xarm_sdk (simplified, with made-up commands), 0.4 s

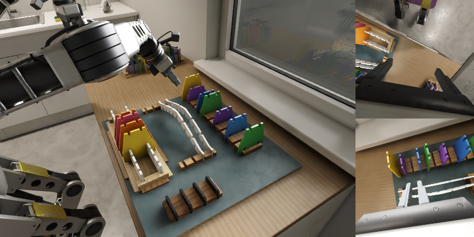R 593 -188 168, 50 -11 -86, -22 -98 0, 16. L 391 103 294, 0 0 -100, 0 100 0, 110. Base. Camera 179 -728 528, 48 63 -61, 77 -64 -5
right.set_servo_cartesian([592.7, -188.0, 168.1, 179.8, -30.6, -12.7])
right.set_gripper_position(120)
left.set_servo_cartesian([390.6, 103.4, 294.3, 180.0, 0.0, -179.9])
left.set_gripper_position(850)
base.move(0.0, 0.0, 0.0)

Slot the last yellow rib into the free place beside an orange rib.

right.set_servo_cartesian([686.4, -151.4, 168.5, 180.0, -34.5, -12.9])
left.set_servo_cartesian([390.6, 103.4, 294.2, 180.0, 0.0, -179.9])
base.move(-0.1, 0.0, 0.0)
